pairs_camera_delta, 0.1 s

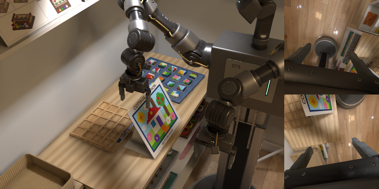R -30 28 1401, 3 79 61, 89 26 -38, 110. L 247 225 1154, 3 79 61, -89 -26 38, 110. Base. Camera 1330, -3 -79 -61

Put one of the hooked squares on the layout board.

R: position x=-1 y=+2 z=-1 rotation rx=+0.1 ry=+0.0 rz=-0.1 | L: position x=-1 y=+2 z=-1 rotation rx=+0.1 ry=+0.1 rz=+0.0 | base forward=-21 left=+0 turn_left=+0.2
